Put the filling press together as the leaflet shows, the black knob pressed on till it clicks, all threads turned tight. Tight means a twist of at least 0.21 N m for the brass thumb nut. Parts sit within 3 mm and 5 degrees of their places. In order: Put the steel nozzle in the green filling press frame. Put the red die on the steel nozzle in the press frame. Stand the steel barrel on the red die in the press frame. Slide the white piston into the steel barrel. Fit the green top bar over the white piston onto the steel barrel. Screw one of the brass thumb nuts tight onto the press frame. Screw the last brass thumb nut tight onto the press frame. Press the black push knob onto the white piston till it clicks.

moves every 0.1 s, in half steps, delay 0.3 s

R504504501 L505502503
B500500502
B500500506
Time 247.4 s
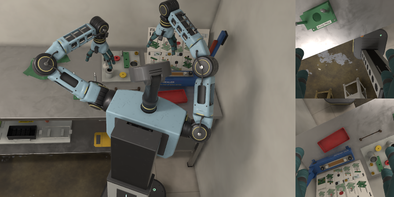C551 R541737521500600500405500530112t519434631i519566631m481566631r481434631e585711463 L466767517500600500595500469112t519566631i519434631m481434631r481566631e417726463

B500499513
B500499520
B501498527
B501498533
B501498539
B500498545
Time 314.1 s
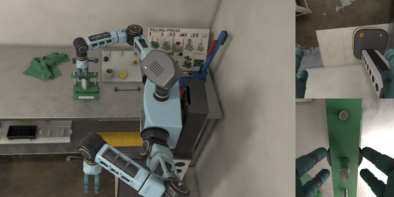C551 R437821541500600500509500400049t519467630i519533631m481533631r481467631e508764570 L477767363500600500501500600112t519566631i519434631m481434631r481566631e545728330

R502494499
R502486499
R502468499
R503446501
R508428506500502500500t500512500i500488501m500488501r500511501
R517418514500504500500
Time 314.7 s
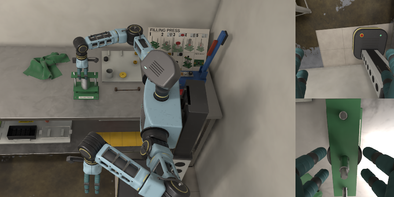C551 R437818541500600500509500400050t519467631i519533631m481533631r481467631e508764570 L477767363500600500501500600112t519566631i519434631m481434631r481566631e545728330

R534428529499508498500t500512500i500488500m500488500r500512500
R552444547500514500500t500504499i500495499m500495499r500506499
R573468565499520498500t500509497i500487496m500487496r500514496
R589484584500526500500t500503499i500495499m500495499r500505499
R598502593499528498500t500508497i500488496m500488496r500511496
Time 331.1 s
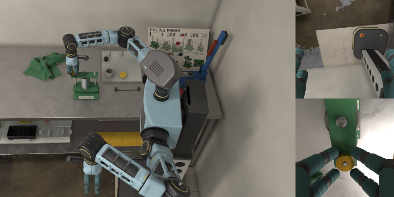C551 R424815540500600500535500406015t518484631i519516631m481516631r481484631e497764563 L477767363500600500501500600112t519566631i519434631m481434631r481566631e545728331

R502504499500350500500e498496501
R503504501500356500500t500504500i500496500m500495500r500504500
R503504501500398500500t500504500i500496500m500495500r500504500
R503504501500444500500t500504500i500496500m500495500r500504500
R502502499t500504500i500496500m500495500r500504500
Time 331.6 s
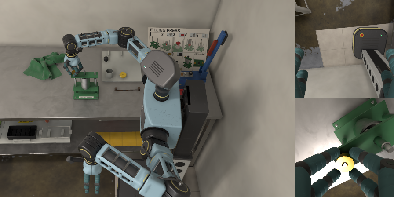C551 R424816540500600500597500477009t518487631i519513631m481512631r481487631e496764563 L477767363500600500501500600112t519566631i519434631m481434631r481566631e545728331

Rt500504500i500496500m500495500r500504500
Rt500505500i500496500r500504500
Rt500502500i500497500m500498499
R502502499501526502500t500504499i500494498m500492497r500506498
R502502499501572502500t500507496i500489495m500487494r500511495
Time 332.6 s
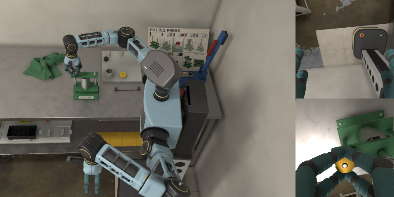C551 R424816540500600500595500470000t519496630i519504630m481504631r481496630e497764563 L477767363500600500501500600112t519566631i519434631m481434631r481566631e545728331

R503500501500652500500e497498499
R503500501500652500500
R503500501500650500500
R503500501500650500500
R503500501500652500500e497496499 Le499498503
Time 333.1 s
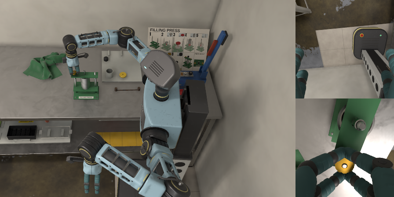C551 R424817540500600500517500401000t519497629i519504630m481503630r481497630e497764563 L477767363500600500501500600112t519566631i519434631m481434631r481566631e545728331

R502500499500652500500
R502500499500652500500
R502500499500652500500
R503500501500652500500e498498501
R502500499500652500500
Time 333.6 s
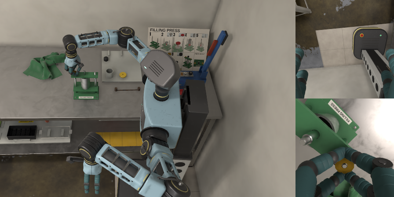C551 R424817540500600500420500440000t519497629i519504630m481503630r481497630e497764563 L477767363500600500501500600112t519566631i519434631m481434631r481566631e545728331

R502500499500652500500
R502500499500650500500
R502500499501650502500e501496502
R502500499501652502500
R502500499501652502500
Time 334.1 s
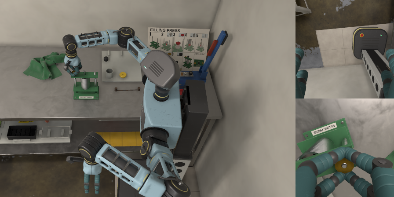C551 R424817540500600500410501544000t519497629i519504630m481503630r481497630e496765563 L477767363500600500501500600112t519566631i519434631m481434631r481566631e545728331

R502500499500652500500
R502500499500652500500e498496501
R502500499500652500500
R502500499500652500500
R502500499500624500500t499504498i500492496m500490495r500508496
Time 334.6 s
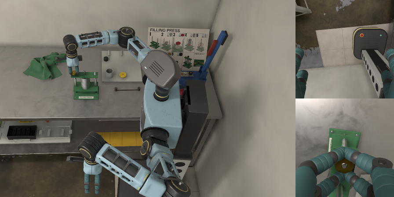C551 R424817540500600500497500600000t519497629i519503629m481503630r481496630e497764564 L477767363500600500501500600112t519566631i519434631m481434631r481566631e545728331

R502500499500578500500t499498500i500500499m500499498r500500499
Rt499491501i500509501m500509500r500491501
Rt499489501i500512501m500512500r500488501
Rt500489502i500513502m500512501r500488502
R502500499t500494501i500510501m500509501r500491501
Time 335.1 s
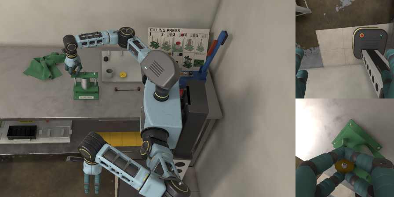C551 R424817540500600500576500565000t519494630i519505630m481505630r481495630e497765564 L477767363500600500501500600112t519566631i519434631m481434631r481566631e545728331

Rt500498500i500503500m500503500r500497500
hold
R502500499500474500500t500501500i500498500m500499500r500501500
R502500499500428500500e496494499
R502498499500384500500
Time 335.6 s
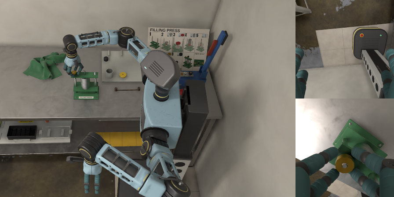C551 R424817540500600500576500565017t518484631i519517631m481516631r481483631e497764564 L477767363500600500501500600112t519566631i519434631m481434631r481566631e545728331

R502498499500360500500
R503498501500352500500
R503498501500350500500e499496503
R503498501500348500500
R502498499500348500500
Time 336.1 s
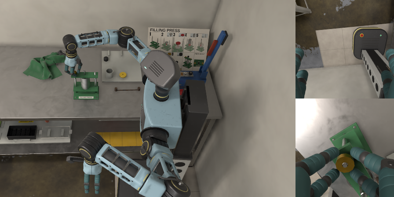C551 R424816540500600500523500597015t518485631i519516631m481516631r481484631e497764563 L477767363500600500501500600112t519566631i519434631m481434631r481566631e545728331

R502500499500348500500
R502500499498348501500e498498501
R503502501498348501500
R503500501500350500500
R502502499500350500500
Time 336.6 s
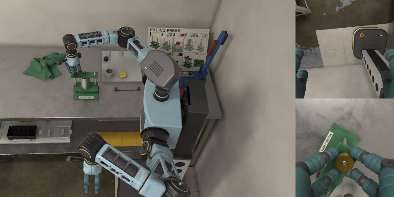C551 R424816540500600500424500565015t518485631i519516631m481516631r481484631e497764563 L477767363500600500501500600112t519566631i519434631m481434631r481566631e545728331

R502502499500350500500e496496499
R502502499500348500500
R502500499500348500500
R502500499500348500500
R502500499500348500500e496498499
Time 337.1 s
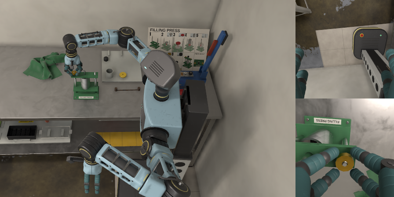C551 R424816540500600500408500462015t518485631i519516631m481516631r481484631e497764563 L477767363500600500501500600112t519566631i519434631m481434631r481566631e545728331

R502502499500348500500
R502502499500350500500
R502502499500350500500
R503504501500350500500e498496501
R503504501500348500500
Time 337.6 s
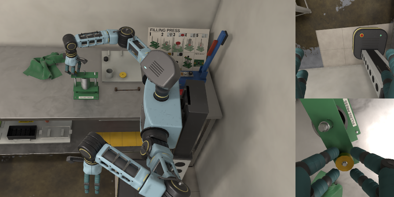C551 R424816540500600500492500400015t518485631i519516631m481516631r481484631e496764563 L477767363500600500501500600112t519566631i519434631m481434631r481566631e545728331

R503504501500348500500
R502504499500348500500t500505500i500495500m500495500r500505500
R502504499501348502500
R502504499501376502500t500505500i500495500m500495500r500505500e501496502
R502502499500422500500t500505500i500495500m500495500r500505500
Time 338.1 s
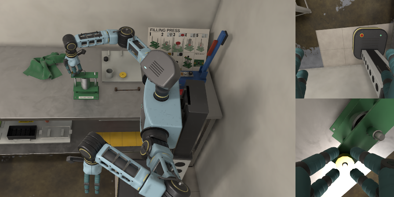C551 R424816540501600500585500447014t518485631i519515631m481516631r481484631e496764563 L477767363500600500501500600112t519566631i519434631m481434631r481566631e545728331

Rt500505500i500495500m500495500r500505500
R502502499500490500500t500505500i500495500m500495500r500505500
Rt500504500i500495500m500495500r500505500
Rt500504498i500494498m500494498r500506498
R503502501500508500500t500508496i500489495m500489495r500511495
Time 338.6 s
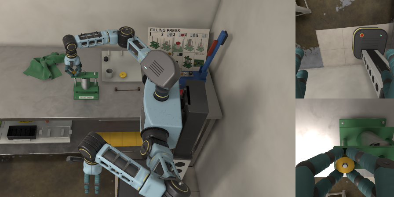C551 R424816540500600500599500511000t519492631i519508631m481509631r481492631e496764563 L477767363500600500501500600112t519566631i519434631m481434631r481566631e545728331

R503502501500548500500i500488495m500489495
R503502501500596500500i500489495
R502502499500632500500
R502500499500646500500t500506498i500491496m500490496r500509496e498498501
R502500499500650500500t500507497i500490495m500489495r500510495
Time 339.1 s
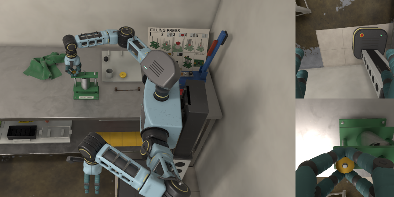C551 R424817540500600500599500489000t519497630i519504631m481505631r481496630e497764563 L477767363500600500501500600112t519566631i519434631m481434631r481566631e545728331

R502500499500650500500i500488494m500488494r500511494
R502500499500652500500i500489494
R502500499500652500500e498496501
R502500499500652500500t499507497
R503500501500652500500
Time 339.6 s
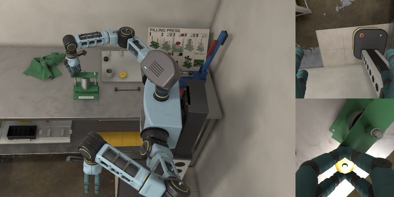C551 R424817540500600500548500412000t520497630i519504631m481504631r481497630e496764563 L477767363500600500501500600112t519566631i519434631m481434631r481566631e545728331

R503500501500652500500
R503500501500652500500e501496502
R502500499500652500500
R502500499500652500500
R502500499500652500500t499506497m500490495r500510496
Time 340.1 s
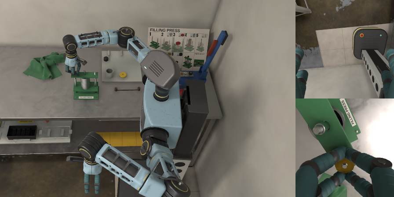C551 R424817540500600500444500417000t520498630i519504630m481504630r481497630e497764563 L477767363500600500501500600112t519566631i519434631m481434631r481566631e545728331

R502500499500650500500i500489495
R502500499502650499500e498496501
R502500499500652500500i500490495r500509495
R502500499500652500500m500491495
R502500499500652500500
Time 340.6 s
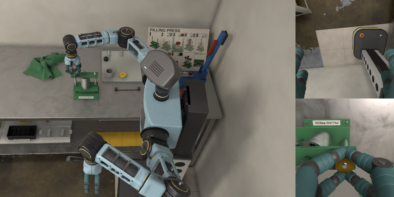C551 R424817540500600499401500512000t520497630i519504630m481504630r481497630e497765563 L477767363500600500501500600112t519566631i519434631m481434631r481566631e545728331

R502500499502652499500m500490495e500498500
R502500499502652499500t499507497i500489495
R502500499503652501500r500510495
R502500499501652502500e501496502
R502500499500652500500t499506497i500490495m500490495r500509496
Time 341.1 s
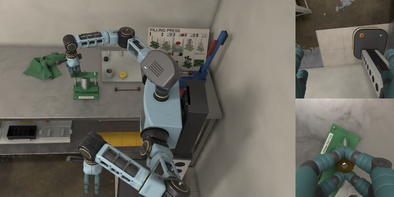C551 R424817540500600500465500594000t520497630i519504630m481504630r481497630e497764563 L477767363500600500501500600112t519566631i519434631m481434631r481566631e545728331

R502500499500644500500i500491495m500491496r500508496
R502500499500602500500t499501499i500495497m500496498r500503498
R502500499500556500500t499493500i500505499m500505499r500494500
Rt499488501i500511501m500511501r500488501
Rt499488501i500512501m500511501r500487501
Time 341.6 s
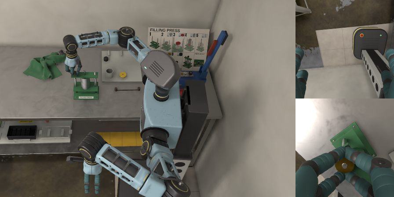C551 R424817540500600500566500575000t520497630i519504631m481504631r481497630e497764564 L477767363500600500501500600112t519566631i519434631m481434631r481566631e545728331

Rt500491501i500512501m500510501r500488501
Rt500497500i500506500m500504500r500495500
Ri500501500r500499500
R503502501500492500500m500499500r500501500
R503500501500450500500
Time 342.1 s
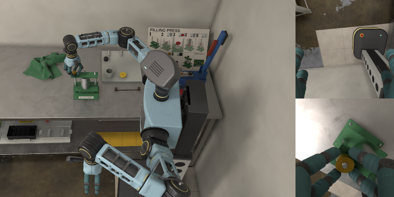C551 R424817540500600500577500564016t519484631i519516631m481516631r481484631e497764564 L477767363500600500501500600112t519566631i519434631m481434631r481566631e545728331

R503498501500404500500
R502498499500368500500e496494499
R502498499500354500500
R502498499500350500500
R502498499500350500500
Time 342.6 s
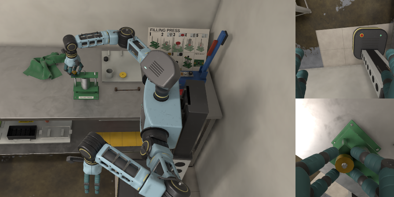C551 R424816540500600500552500586016t519484631i519516631m481516631r481484631e497765563 L477767363500600500501500600112t519566631i519434631m481434631r481566631e545728331

R502498499500348500500e501496502
R502500499498348501500
R503500501498348501500
R503502501500350500500
R503500501500350500500e496496501
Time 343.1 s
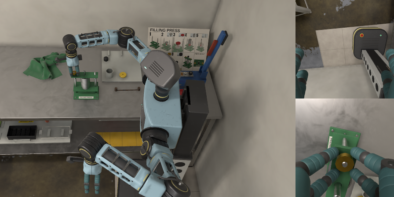C551 R424816540500600500449500586016t519484631i519516631m481516631r481484631e497764563 L477767363500600500501500600112t519566631i519434631m481434631r481566631e545728331

R502500499500348500500
R502500499500348500500
R502502499500348500500
R502502499500348500500
R502502499500348500500e496496499
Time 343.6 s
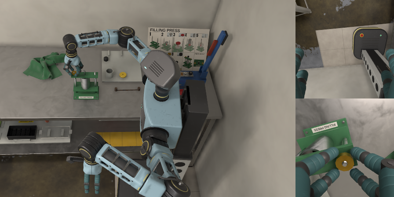C551 R424816540500600500400500494016t519484631i519516631m481516631r481484631e497764563 L477767363500600500501500600112t519566631i519434631m481434631r481566631e545728331

R502500499500350500500
R502500499500350500500
R502502499500350500500
R502502499500348500500e498498501
R502502499500348500500
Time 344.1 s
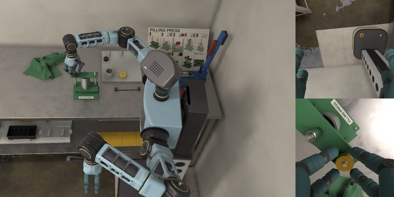C551 R424816540500600500460500408016t519484631i519516631m481516631r481484631e497764563 L477767363500600500501500600112t519566631i519434631m481434631r481566631e545728331

R503502501500348500500
R503504501500348500500
R503506501500348500500t500505500i500495500m500495500r500505500e499496503
R502506499500348500500
R502504499500358500500t500505500i500495500m500494500r500505500
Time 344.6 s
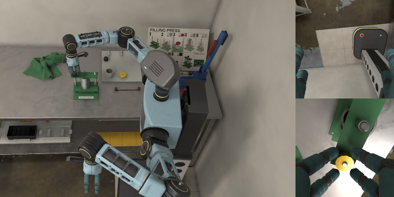C551 R424816540500600500563500423016t519484631i519516631m481516631r481484631e496764563 L477767363500600500501500600112t519566631i519434631m481434631r481566631e545728331

R502504499500398500500t500505500i500495500m500494500r500505500
R502502499501444502500t500505500i500495500m500494500r500505500
Rt500505500i500495500m500494500r500505500
Rt500504500i500495500r500505500
Rt500503498i500495498m500494497r500505498
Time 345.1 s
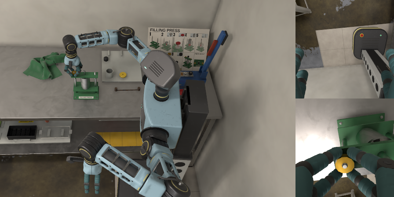C551 R424817540501600500600499507003t519491631i519510631m481509631r481490631e496764563 L477767363500600500501500600112t519566631i519434631m481434631r481566631e545728331

Rt500507496i500489495m500488494r500511495
R503502501500526500500t500510495i500485493m500484492r500515493
R502502499500574500500
R502500499500616500500e496496499
R502500499500642500500
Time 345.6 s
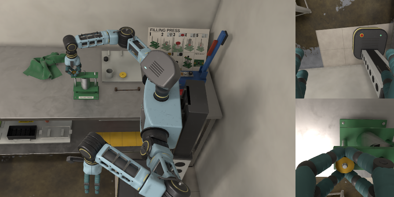C551 R424817540500600501600500509000t519495630i519507631m481505631r481494631e497764563 L477767363500600500501500600112t519566631i519434631m481434631r481566631e545728331

R503500501500648500500
R503500501500652500500
R503500501500652500500e498496501
R503500501500652500500
R503500501500652500500
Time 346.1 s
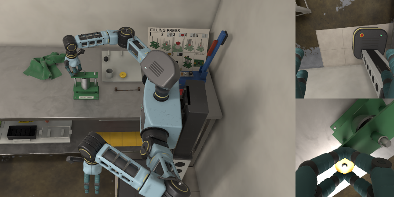C551 R424817540500600500566500425000t519497629i519504630m481503630r481496630e497764563 L477767363500600500501500600112t519566631i519434631m481434631r481566631e545728331

R503500501500652500500
R503500501500652500500
R503500501500652500500e498496501
R502500499500652500500
R502500499500650500500
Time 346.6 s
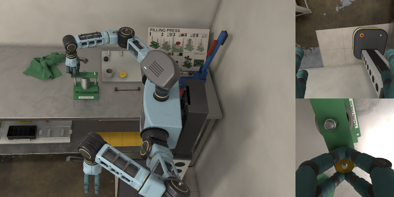C551 R424817540501600500463500407000t519498629i519504630m481503630r481497630e497765563 L477767363500600500501500600112t519566631i519434631m481434631r481566631e545728331

R502500499500650500500
R503500501500652500500e498496501
R502500499500652500500
R502500499501652502500
R504500499500652500500
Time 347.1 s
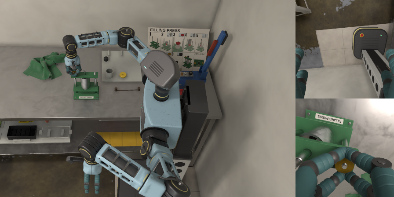C551 R424817540501600500401500490000t520497629i519504630m481503630r481497630e496765563 L477767363500600500501500600112t519566631i519434631m481434631r481566631e545728331

R502500499500652500500
R502500499500652500500e498496501
R502500499502650499500
R502500499500650500500
R502500499500652500500
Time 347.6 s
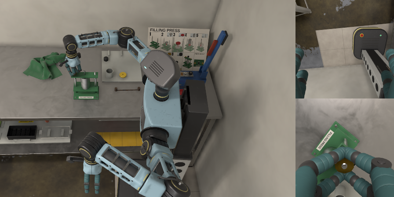C551 R424817540500600499446501584000t520497629i519504630m481503630r481496630e497765564 L477767363500600500501500600112t519566631i519434631m481434631r481566631e545728331

R502500499500652500500e498496501
R502500499502652499500
R502500499502626499500t499504498i500491495m500491495r500509495
R502500499500578500500t499498500i500499498m500499498r500501498
R502500499500536500500t499490501i500509500m500509500r500491500
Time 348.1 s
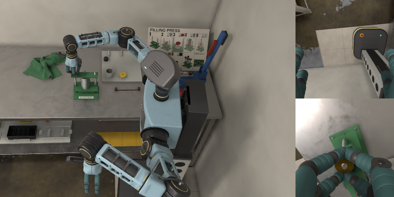C551 R424817540500600500550500587000t520497629i519504630m481503630r481496630e497764564 L477767363500600500501500600112t519566631i519434631m481434631r481566631e545728331

Rt499488502i500512501m500512501r500488501
Rt499488502i500513502m500512501r500488502
Rt500494501i500510501m500509501r500491501
Rt500498500i500503500m500503500r500497500
hold
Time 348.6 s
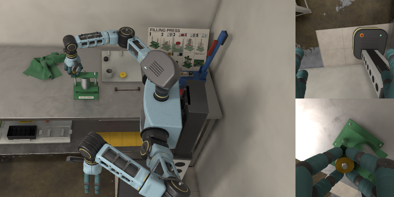C551 R424817540500600500577500564011t518486631i519513631m481513631r481487631e497764563 L477767363500600500501500600112t519566631i519434631m481434631r481566631e545728331

R502500499500472500500t500501500m500499500r500501500
R502500499500426500500i500499500
R502498499501384502500
R502498499501360502500i500499500e498496501
R503496501500352500500
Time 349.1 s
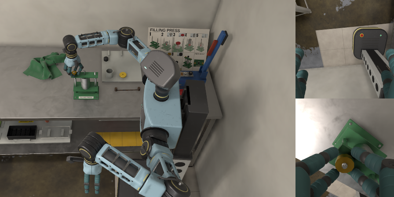C551 R424817540500600500567500575016t519484631i519516631m481516631r481484631e497764563 L477767363500600500501500600112t519566631i519434631m481434631r481566631e545728331

R503496501500348500500
R503498501500348500500
R502500499498348501500e498496501
R502500499500350500500
R502500499500350500500
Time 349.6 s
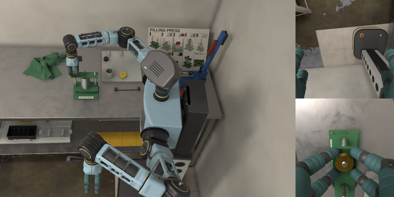C551 R424816540500600500468500595015t519485631i519516631m481516631r481484631e497764564 L477767363500600500501500600112t519566631i519434631m481434631r481566631e545728331

R502502499500348500500
R502502499500348500500e496496499
R502500499500348500500
R502500499500350500500
R503502501500350500500
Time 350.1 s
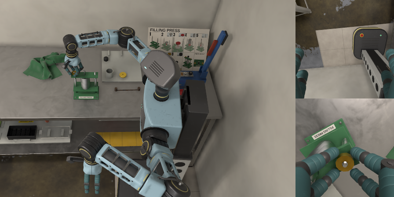C551 R424816540500600500401500515015t519485631i519516631m481516631r481484631e497764564 L477767363500600500501500600112t519566631i519434631m481434631r481566631e545728331

R503502501500348500500
R502500499500348500500e496496499
R502500499500348500500
R502500499500348500500
R502502499500348500500
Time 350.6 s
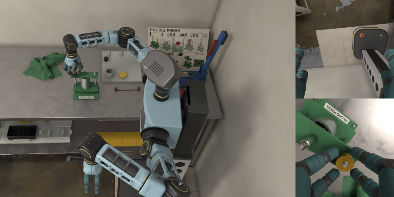C551 R424816540500600500441500419015t519485631i519516631m481516631r481484631e497764564 L477767363500600500501500600112t519566631i519434631m481434631r481566631e545728331

R502502499500350500500e496496501
R502504499500350500500
R502504499501350502500
R503504501501348502500
R503504501500348500500t500506500i500495500m500495500r500505500
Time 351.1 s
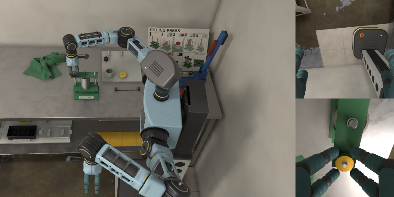C551 R424816540500600500545500411015t519485631i519516631m481516631r481484631e496764563 L477767363500600500501500600112t519566631i519434631m481434631r481566631e545728331

R503506501500348500500e498496501
R502504499500374500500t500506500i500495500m500495500r500505500
R502502499501422502500t500506500i500495500m500495500r500505500
Rt500506500i500495500m500495500r500505500
R502502499500490500500i500495500m500495500r500505500
